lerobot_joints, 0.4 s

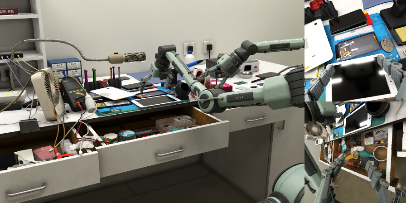R joints 98 18 -95 92 -89 40 -88, 600 186 104, 29 69 -67, -14 -66 -74, 65. L joints 67 11 -6 51 12 -83 -2, 850 299 53, 57 0 -82, 0 -100 0, 116. Torso joints 234. Camera -548 968 475, 86 -41 -30, -43 -90 -2
{"right_j1.pos": 98.2, "right_j2.pos": 17.6, "right_j3.pos": -94.8, "right_j4.pos": 91.6, "right_j5.pos": -89.2, "right_j6.pos": 39.9, "right_j7.pos": -87.8, "right_grip.pos": 56, "left_j1.pos": 66.6, "left_j2.pos": 10.9, "left_j3.pos": -5.6, "left_j4.pos": 51.4, "left_j5.pos": 12.2, "left_j6.pos": -83.1, "left_j7.pos": -2.4, "left_grip.pos": 100, "t1.pos": 234.4}

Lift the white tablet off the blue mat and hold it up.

{"right_j1.pos": 86.4, "right_j2.pos": 15.7, "right_j3.pos": -95.0, "right_j4.pos": 87.1, "right_j5.pos": -112.8, "right_j6.pos": 20.8, "right_j7.pos": -72.1, "right_grip.pos": 42, "left_j1.pos": 72.3, "left_j2.pos": 9.5, "left_j3.pos": -6.3, "left_j4.pos": 34.6, "left_j5.pos": 11.7, "left_j6.pos": -72.1, "left_j7.pos": -4.3, "left_grip.pos": 100, "t1.pos": 234.5}
